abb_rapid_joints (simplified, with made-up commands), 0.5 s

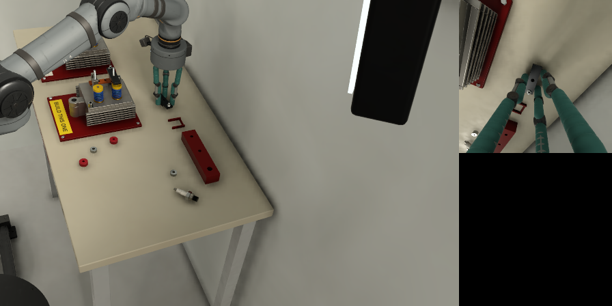R joints -6 -21 68 48 -21 76 23, 666 243 868, 0 0 -100, 31 95 0, 33. Torso joints 781. Base. Camera 224 -830 1808, 40 59 -70, 89 -42 15
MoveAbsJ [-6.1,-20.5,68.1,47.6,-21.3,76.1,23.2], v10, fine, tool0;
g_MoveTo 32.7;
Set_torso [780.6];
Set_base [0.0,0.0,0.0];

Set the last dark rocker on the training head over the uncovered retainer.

MoveAbsJ [-6.2,-20.4,68.0,47.4,-21.4,76.3,23.0], v10, fine, tool0;
g_MoveTo 25.8;
Set_base [0.0,-0.1,0.0];
